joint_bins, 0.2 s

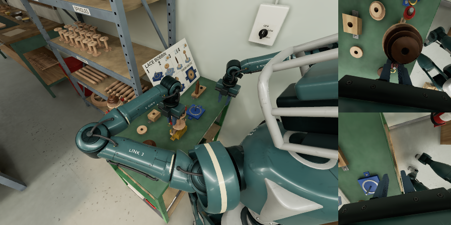R joints 116 17 -121 92 -64 69 -67, 465 -57 106, 0 0 -100, -75 -66 0, 32. L joints 112 66 -100 126 -78 92 11, 355 255 153, 1 0 -100, -74 -67 -1, 18. Torso joints 365. Base. Camera -86 329 711, 66 -10 -74, -19 -98 -4

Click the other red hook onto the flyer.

129 128 128 129 128 128 129 73 131 128 131 128 132 132 128 0 128 128 128 128
